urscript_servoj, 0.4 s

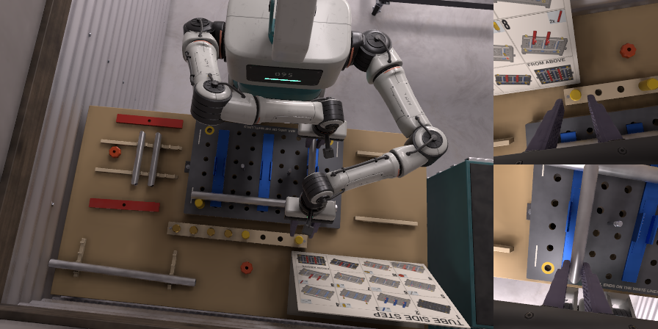R joints 123 -10 -101 97 -58 72 100, 276 117 935, -1 -1 -100, -1 -100 1, 22. L joints 99 27 -90 95 80 -85 -113, 552 96 937, 34 -1 -94, -1 -100 0, 43. Torso joints 293. Base. Camera 649 -53 2110, -24 -3 -97, -8 100 -1
servoj([2.1438, -0.1730, -1.7556, 1.6989, -1.0089, 1.2589, 1.7367]) # right
rq_move(212) # right
servoj([1.7207, 0.4758, -1.5699, 1.6502, 1.3902, -1.4914, -1.9741]) # left
rq_move(169) # left
set_torso([0.293])
set_base([0.000, 0.000, 0.0000])

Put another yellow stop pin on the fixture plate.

servoj([2.1146, -0.2085, -1.7938, 1.6876, -1.0509, 1.2078, 1.7535]) # right
rq_move(255) # right
servoj([1.7203, 0.4767, -1.5695, 1.6507, 1.3904, -1.4915, -1.9748]) # left
set_base([0.000, 0.000, 0.0002])
